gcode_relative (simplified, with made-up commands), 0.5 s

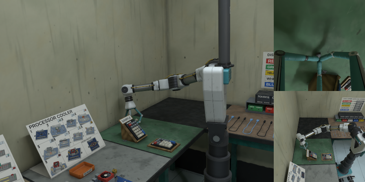R 633 -311 5, -24 16 -96, -93 24 28, 2, tips 0 -8 166, 6 4 166, -6 4 167. Base. Camera -156 1266 724, 42 -88 -24, -91 -42 -6

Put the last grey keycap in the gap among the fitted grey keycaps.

G91 G1 X4.2 Y-8.5 Z-2.6 A-8.9 B-6.1 C-30.2 S41.0
M100 (thumb) 0.0 -9.3 0.4
M100 (index) 7.2 4.7 1.0
M100 (middle) -8.3 4.6 0.4
